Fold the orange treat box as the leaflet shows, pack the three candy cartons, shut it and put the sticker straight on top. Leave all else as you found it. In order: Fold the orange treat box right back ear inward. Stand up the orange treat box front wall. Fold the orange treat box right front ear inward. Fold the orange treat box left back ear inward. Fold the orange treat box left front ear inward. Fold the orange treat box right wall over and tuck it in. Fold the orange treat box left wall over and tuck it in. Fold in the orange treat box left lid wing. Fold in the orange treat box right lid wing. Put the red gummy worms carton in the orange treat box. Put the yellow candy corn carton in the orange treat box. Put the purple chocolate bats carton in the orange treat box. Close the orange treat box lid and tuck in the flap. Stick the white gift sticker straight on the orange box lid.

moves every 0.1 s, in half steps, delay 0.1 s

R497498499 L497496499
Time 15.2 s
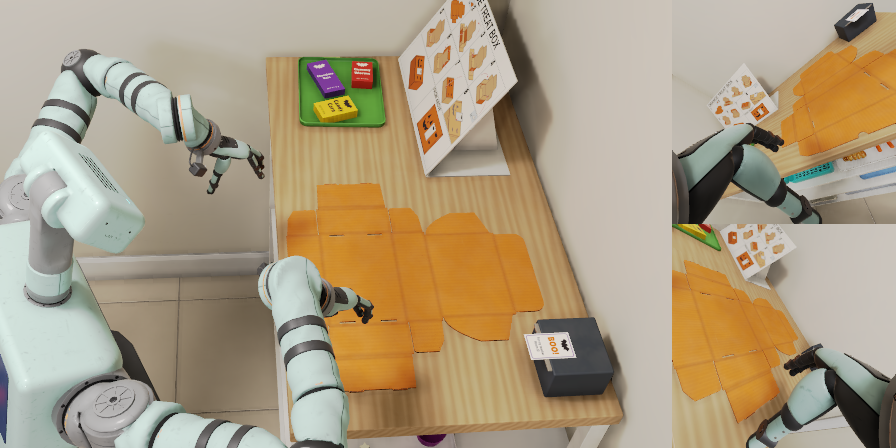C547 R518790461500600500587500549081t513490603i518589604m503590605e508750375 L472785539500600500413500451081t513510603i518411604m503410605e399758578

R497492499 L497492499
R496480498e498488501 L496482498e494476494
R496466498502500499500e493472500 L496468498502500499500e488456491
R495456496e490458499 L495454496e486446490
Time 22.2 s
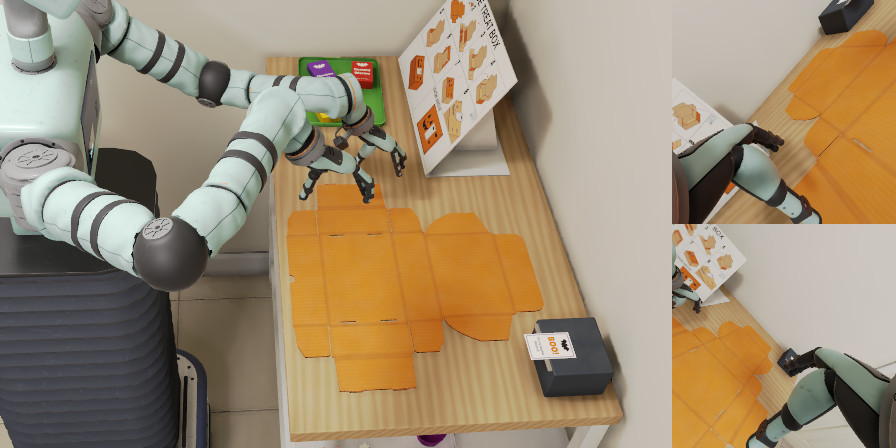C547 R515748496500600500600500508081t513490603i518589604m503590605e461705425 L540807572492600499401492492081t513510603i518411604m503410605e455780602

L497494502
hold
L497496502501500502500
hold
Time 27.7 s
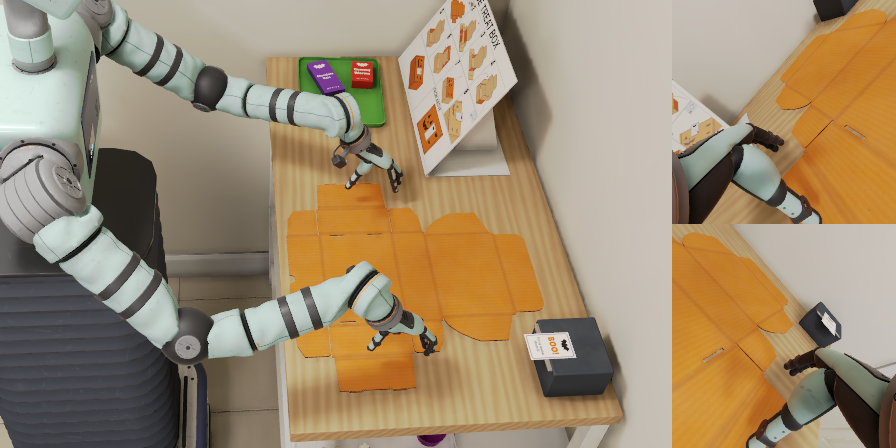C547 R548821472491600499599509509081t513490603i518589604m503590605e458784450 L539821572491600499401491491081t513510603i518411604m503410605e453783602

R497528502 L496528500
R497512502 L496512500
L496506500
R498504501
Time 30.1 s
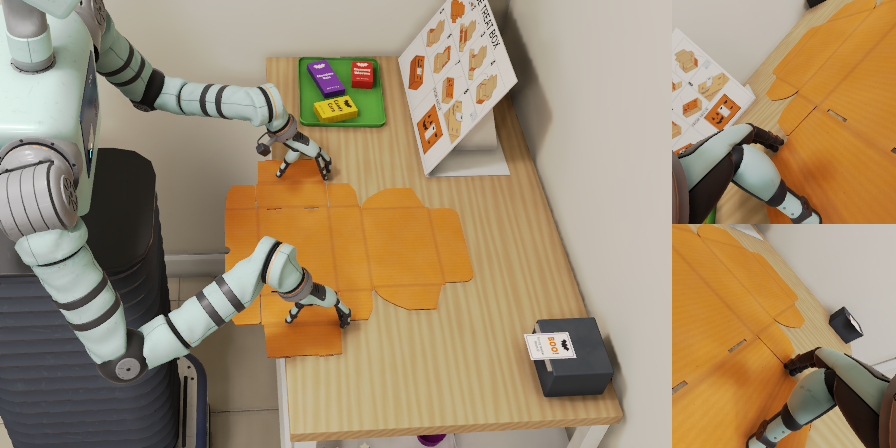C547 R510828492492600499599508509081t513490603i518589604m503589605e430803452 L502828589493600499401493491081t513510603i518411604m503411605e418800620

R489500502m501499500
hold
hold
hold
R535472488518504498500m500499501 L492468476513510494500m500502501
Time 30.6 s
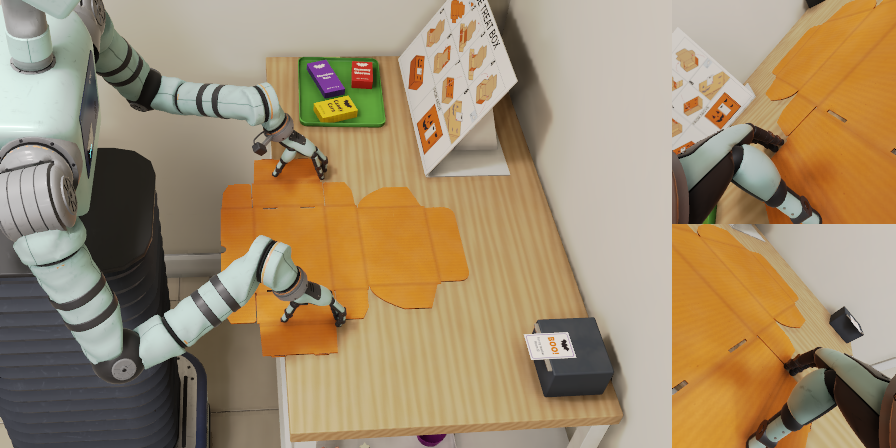C547 R509828493492600499599508509081t513490603i518589604m504590605e430803453 L501828589492600499401492491081t513510603i518411604m503411605e417800621

R572452479538510493500 L490440450528522488500
R586464475556512489500 L491446425538532481500m500499500
R589486473570516485500i500501500m500501500 L489466410546540476500m500498500e533494482
R588500476576518481500m500501499 L487480407550542474500e536492482
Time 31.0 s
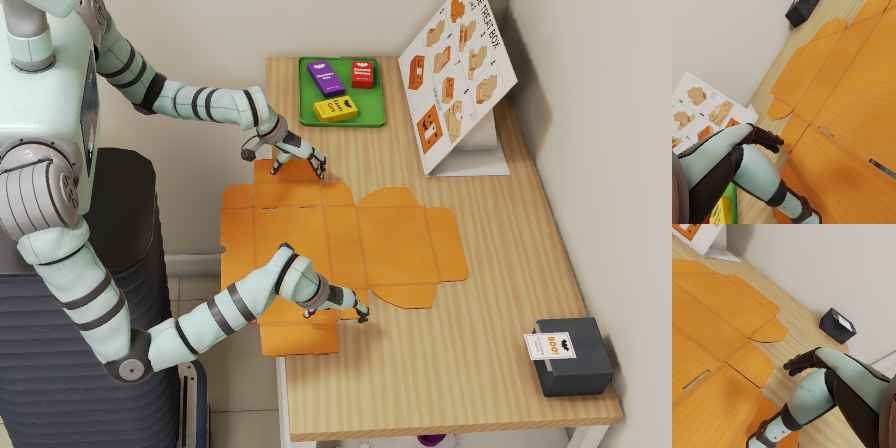C547 R525822490498595532600501503081t513490603i518588605m504589606e436800450 L500819577506597522401504510081t513510603i518411604m503412606e423800616

R587510484576518481500 L486492410550542474500e537492477
R584528495569518483500 L487506411548542475500e539488476
R575542507559516485500 L487516411548542475500e542486474
R544530510534512491500 L487522411548542475500e544484468
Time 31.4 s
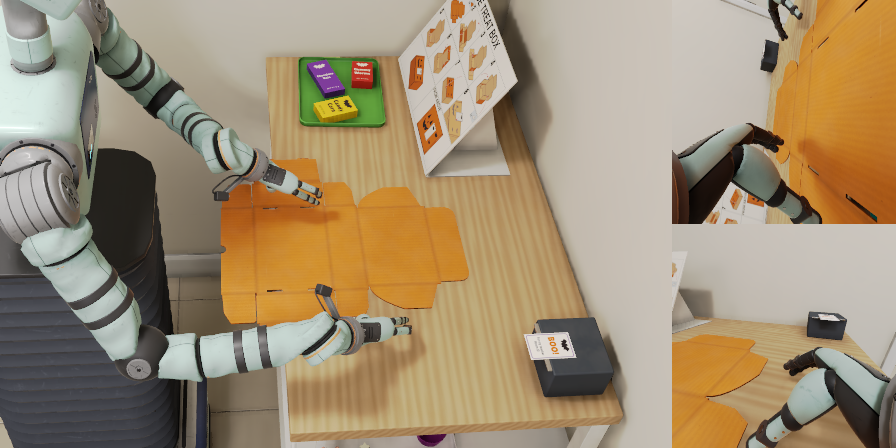C547 R544825489514564576599492489081t513490603i518588604m504590605e443797456 L499818558536578551411512544081t513511603i518411604m503411606e431798610

R513510506 L488526416546540476500e542484462
R498498501502502499500 L487530430539534480500
L489536448528526485500
L495536473514516492500
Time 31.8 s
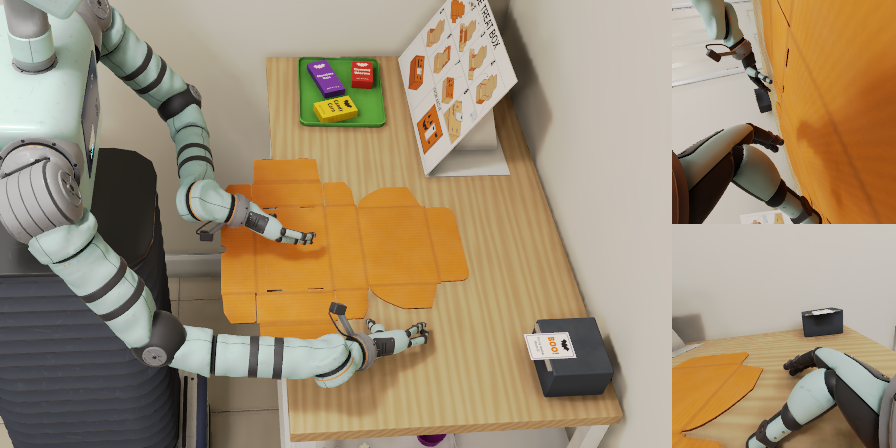C547 R548828490518555581598491484081t513490603i518588605m504590605e445797457 L497824541563551559429507570081t513511603i518411604m503411606e438795602

L497532492505506497500
L498518501501500490500
L495506503501500478500
L495502503501500471500
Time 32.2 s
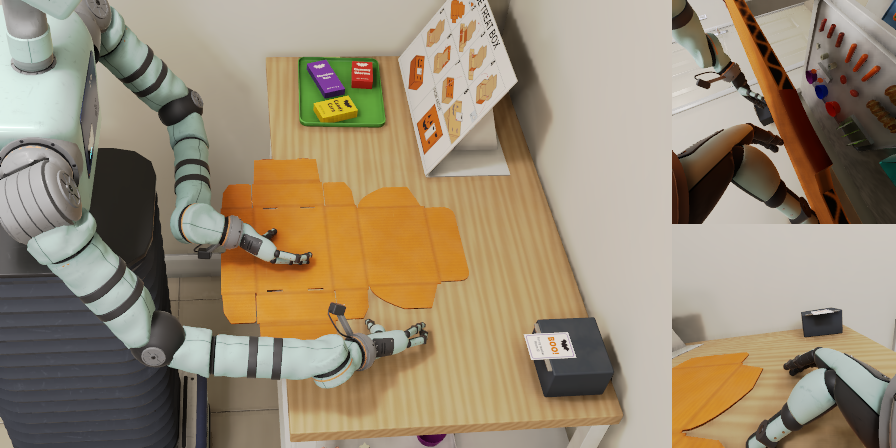C547 R548828490518555581598491484081t513490603i518588605m504590605e445797458 L497829538569542559433509573081t510511603i518411604m503411606e437796600

L495502503500500469500t505500500e496504490
L496502505499500472500t507500501
R500498507 L498502504501500478500t510500501
R502498534 L499502506499500487500t512500501
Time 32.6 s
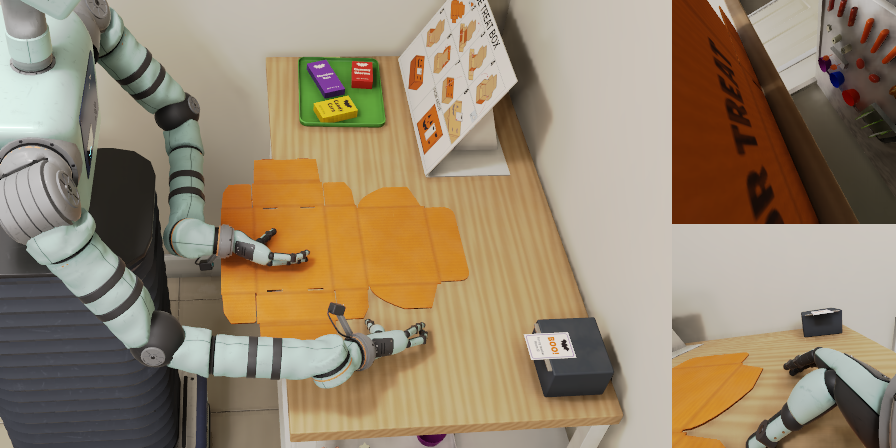C547 R548828490519555581598491484081t513490603i518588605m504590605e445797458 L497829538576525559436521574081t505510602i518411604m503411606e436797598

R503496562 Lt514501501
R500496573 L500502504t515501501
R497496575e503502520 Lt517501501
R495498571t501495499e503500505 Lt518501501
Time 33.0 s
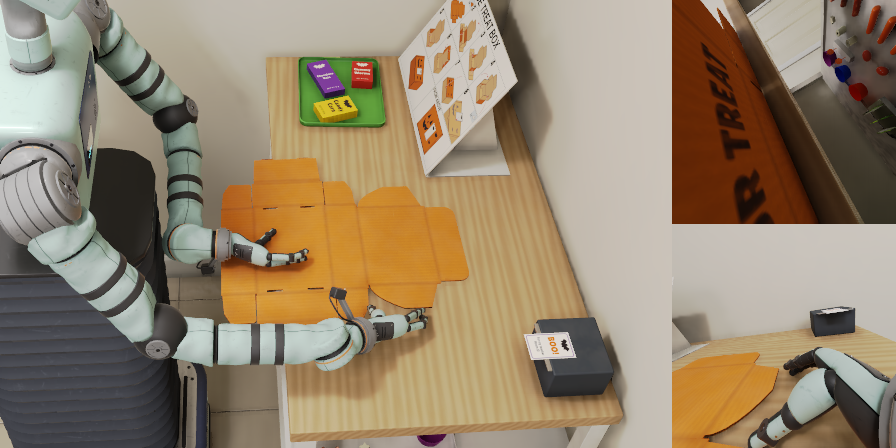C547 R549828502518555581598491484081t512494605i518588605m504590605e446797463 L496829538577522559437523574081t505510603i518411604m503411606e436797598

R494496558t501494498e503498505 L500502504497500502500t519501501
R493496538502498499500t501493498e501500506 L503504505494500518500t519501501
R492496521504494500500t501492497 L506506506493498535500t520501500
R497496514506492499500t500498499 L506506506493498542500t521500500
